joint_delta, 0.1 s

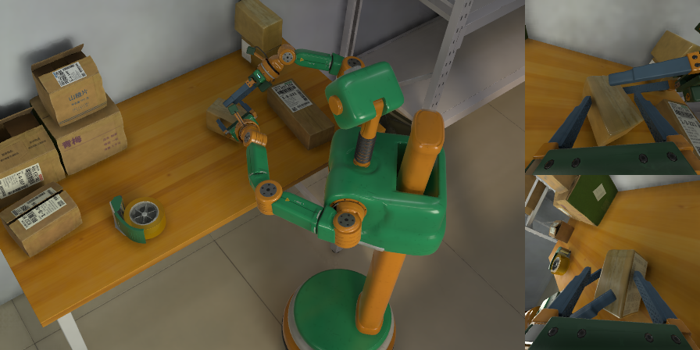R joints 89 88 -78 95 -67 54 26, 457 -305 110, 68 40 -62, -13 -76 -64, 80. L joints 84 -15 -87 61 -128 30 61, 452 -270 97, 46 -79 -41, -68 -61 41, 80. Torso joints 602. Camera 170 1090 1513, 8 -62 -78, -99 -16 3

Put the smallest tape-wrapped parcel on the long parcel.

R517488519490506528513500 L523499513503540501477500
